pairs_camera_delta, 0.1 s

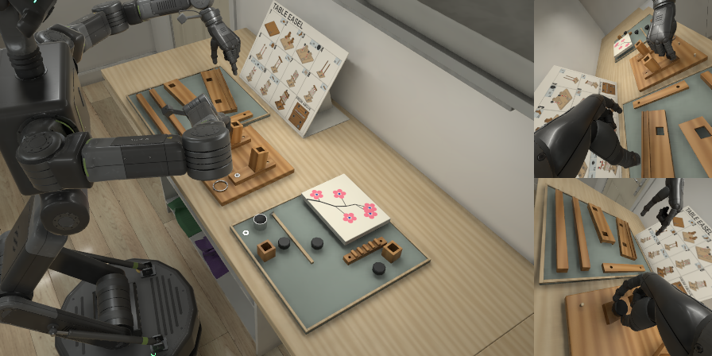R -163 -108 1477, 2 71 70, 20 -69 70, 4, tips -1 33 124, 31 59 125, 7 45 70, -10 41 62, -22 41 56. L -139 -371 1625, 0 72 70, -72 -48 50, 56, tips 15 2 124, 15 -95 125, 6 -44 74, -10 -40 66, -22 -39 60. Base. Camera 1887, 0 -71 -70

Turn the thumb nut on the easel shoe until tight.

R: position x=+0 y=+0 z=+0 grip=-4 thumb thumb_x=+10 thumb_y=+5 thumb_z=+0 index index_x=-5 index_y=-6 index_z=-2 middle middle_x=+0 middle_y=+0 middle_z=+0 ring ring_x=+0 ring_y=+0 ring_z=+0 little little_x=+0 little_y=+0 little_z=+0 | L: position x=+0 y=+0 z=+0 grip=-1 thumb thumb_x=+1 thumb_y=+0 thumb_z=+0 index index_x=+0 index_y=-1 index_z=+0 middle middle_x=+0 middle_y=+0 middle_z=+1 ring ring_x=+0 ring_y=+0 ring_z=+0 little little_x=+1 little_y=+0 little_z=+0 | base forward=+0 left=+0 turn_left=+0.0
